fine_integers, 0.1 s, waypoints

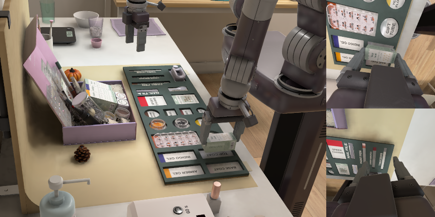R 416 -271 129, -1 0 -100, 30 -95 0, 71. L 278 220 66, 0 -14 -99, -100 0 0, 85. Base. Camera 694 1006 674, -26 -81 -52, -96 25 9
41629,-27056,12888,-31017,-4762,82,7071,27768,21954,6573,21438,-21517,1510,8451,0,0,0

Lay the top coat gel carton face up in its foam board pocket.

41636,-27096,12847,-31009,-4761,83,7071,27726,21913,4952,21466,-21544,1519,8214,46,66,-6
